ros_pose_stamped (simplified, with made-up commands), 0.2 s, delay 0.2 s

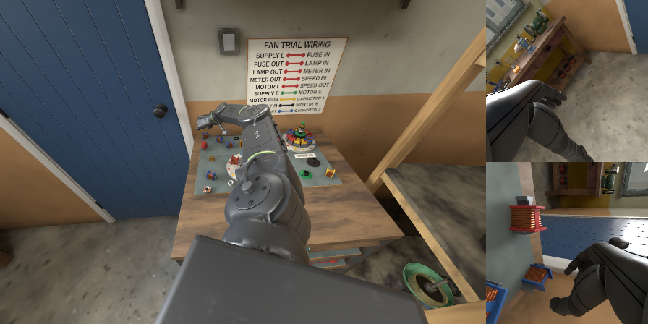R 467 -771 928, 36 -62 -70, 86 51 0, 24, tips 12 14 104, 13 65 105, 5 36 62, -9 34 55, -18 33 50. L 504 262 1066, 0 0 -100, -100 0 0, 81, tips 13 10 103, 18 -89 104, 3 -90 105, -11 -90 102, -24 -88 86. Base. Head -75 43. Camera 74 -81 1406, 19 -71 -68, -97 -26 0
right_pose: {position: {x: 0.4673, y: -0.7714, z: 0.9276}, orientation: {x: 0.459, y: 0.800, z: -0.192, w: 0.336}}
right_gripper: {position: 0.0244}
right_thumb: {thumb_x: 0.0124, thumb_y: 0.0135, thumb_z: 0.1044}
right_index: {index_x: 0.0128, index_y: 0.0649, index_z: 0.1051}
right_middle: {middle_x: 0.0052, middle_y: 0.0362, middle_z: 0.0619}
right_ring: {ring_x: -0.0085, ring_y: 0.0339, ring_z: 0.0554}
right_little: {little_x: -0.0182, little_y: 0.0328, little_z: 0.0499}
left_pose: {position: {x: 0.5042, y: 0.2621, z: 1.0663}, orientation: {x: 0.707, y: -0.707, z: -0.001, w: 0.000}}
left_gripper: {position: 0.0806}
left_thumb: {thumb_x: 0.0126, thumb_y: 0.0103, thumb_z: 0.1033}
left_index: {index_x: 0.0178, index_y: -0.0890, index_z: 0.1043}
left_middle: {middle_x: 0.0033, middle_y: -0.0895, middle_z: 0.1053}
left_ring: {ring_x: -0.0106, ring_y: -0.0901, ring_z: 0.1021}
left_little: {little_x: -0.0237, little_y: -0.0879, little_z: 0.0857}
base: {forward: 0.0000, left: 0.0000, turn_left: 0.000}
head: {pan: -1.310, tilt: 0.751}

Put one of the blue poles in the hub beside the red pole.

right_pose: {position: {x: 0.4668, y: -0.7709, z: 0.9023}, orientation: {x: 0.449, y: 0.805, z: -0.188, w: 0.338}}
right_gripper: {position: 0.0235}
right_thumb: {thumb_x: 0.0124, thumb_y: 0.0150, thumb_z: 0.1044}
right_index: {index_x: 0.0128, index_y: 0.0639, index_z: 0.1051}
right_middle: {middle_x: 0.0052, middle_y: 0.0362, middle_z: 0.0620}
right_ring: {ring_x: -0.0086, ring_y: 0.0339, ring_z: 0.0556}
right_little: {little_x: -0.0176, little_y: 0.0330, little_z: 0.0493}
left_pose: {position: {x: 0.5042, y: 0.2620, z: 1.0663}, orientation: {x: 0.707, y: -0.707, z: 0.000, w: 0.000}}
head: {pan: -1.308, tilt: 0.751}
